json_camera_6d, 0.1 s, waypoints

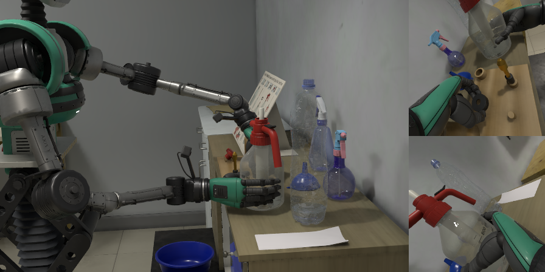R 146 111 1358, 84 -15 52, 54 14 -83, 96, tips 15 -15 121, 21 108 122, 5 108 123, -13 106 122, -27 104 102. L 167 107 1577, 5 98 20, -61 -13 78, 34, tips 15 -22 124, 24 -72 125, 6 -70 125, -10 -40 61, -21 -40 55. Base. Camera 1331, -5 -98 -21
{"right": {"position": [0.146, 0.111, 1.358], "rotation": [-0.053, -0.980, -0.194, 0.541, 0.135, -0.830], "gripper": 0.096, "thumb": [0.015, -0.015, 0.121], "index": [0.021, 0.108, 0.122], "middle": [0.005, 0.108, 0.123], "ring": [-0.013, 0.106, 0.122], "little": [-0.027, 0.104, 0.102]}, "left": {"position": [0.167, 0.107, 1.577], "rotation": [-0.787, 0.159, -0.596, -0.615, -0.131, 0.778], "gripper": 0.034, "thumb": [0.015, -0.022, 0.124], "index": [0.024, -0.072, 0.125], "middle": [0.006, -0.070, 0.125], "ring": [-0.010, -0.040, 0.061], "little": [-0.021, -0.040, 0.055]}, "base": [0.000, 0.000, 0.000]}

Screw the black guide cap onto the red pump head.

{"right": {"position": [0.146, 0.110, 1.358], "rotation": [-0.050, -0.979, -0.198, 0.549, 0.138, -0.824], "gripper": 0.093, "thumb": [0.014, -0.006, 0.123], "index": [0.021, 0.101, 0.124], "middle": [0.006, 0.105, 0.124], "ring": [-0.012, 0.100, 0.124], "little": [-0.028, 0.103, 0.103]}, "left": {"position": [0.167, 0.085, 1.569], "rotation": [-0.787, 0.159, -0.595, -0.615, -0.131, 0.778], "gripper": 0.020, "thumb": [0.016, -0.032, 0.122], "index": [0.023, -0.065, 0.125], "middle": [0.006, -0.067, 0.124], "ring": [-0.010, -0.041, 0.057], "little": [-0.021, -0.040, 0.054]}, "base": [0.000, 0.000, 0.000]}
